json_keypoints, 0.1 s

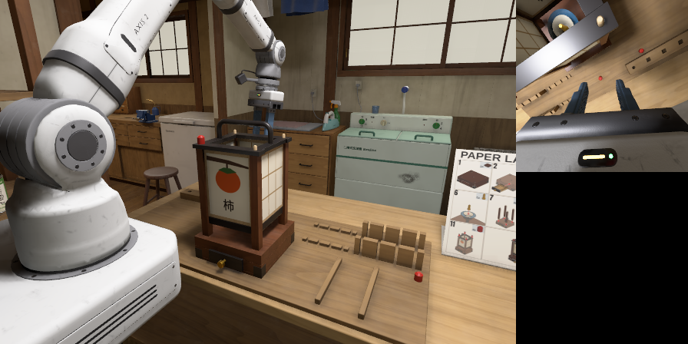R 638 6 313, -14 6 -99, 42 91 0, 45. Base. Camera -166 -444 482, 83 48 -30, 50 -87 -2
{"arm": {"points": [654.8, -1.5, 431.6, 624.5, -23.4, 313.0, 651.6, 35.8, 313.1]}, "base": [0.0, 0.0, 0.000]}

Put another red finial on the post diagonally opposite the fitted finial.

{"arm": {"points": [682.5, -9.9, 367.7, 656.0, -36.5, 249.2, 670.7, 26.9, 249.5]}, "base": [0.1, 0.0, 0.000]}
